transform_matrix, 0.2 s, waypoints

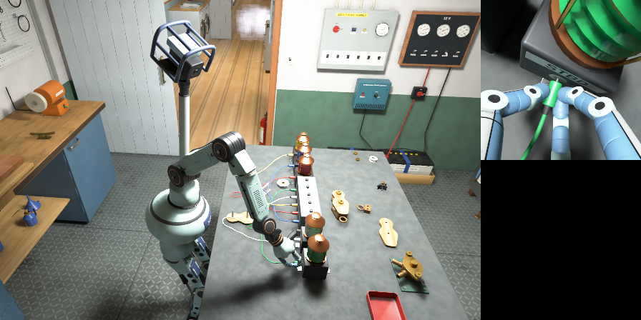R 528 -300 48, 60 -6 -79, -4 -100 5, 6, tips 0 -22 145, 6 1 147, -4 2 146. Base. Camera 352 -1206 1196, -7 82 -57, 100 9 1
matrix: 0.796 -0.040 0.603 0.528 -0.001 -0.998 -0.065 -0.300 0.605 0.051 -0.795 0.048; gripper: 0.006; thumb: 0.000 -0.022 0.145; index: 0.006 0.001 0.147; middle: -0.004 0.002 0.146
base: 0.000 0.000 0.000

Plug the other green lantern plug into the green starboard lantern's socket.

matrix: 0.794 -0.043 0.606 0.526 -0.003 -0.998 -0.067 -0.300 0.608 0.051 -0.793 0.048; gripper: 0.021; thumb: 0.000 -0.003 0.136; index: -0.024 -0.014 0.123; middle: 0.022 -0.012 0.124
